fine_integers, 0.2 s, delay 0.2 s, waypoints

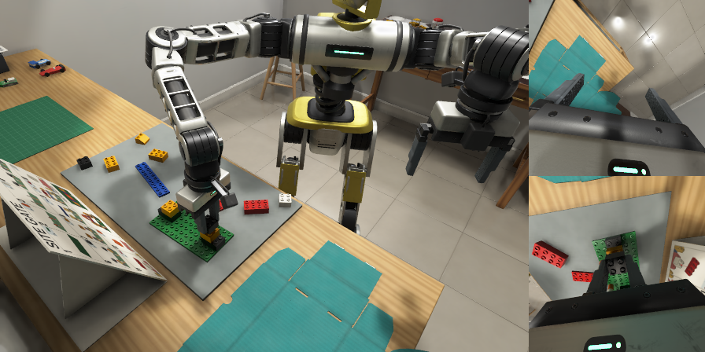R 512 -284 85, 0 0 -100, 89 -46 0, 30. L 499 157 286, 0 0 -100, 0 100 0, 110. Base. Camera 991 -116 661, -75 -7 -66, -13 99 3
51232,-28398,8458,-26823,-16322,69,3047,49948,15669,28616,-14,31412,5,11000,0,0,0

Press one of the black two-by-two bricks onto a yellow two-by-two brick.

51083,-28387,8020,-26707,-16491,-20,2047,49931,15696,28598,-14,31414,0,11000,1,3,3
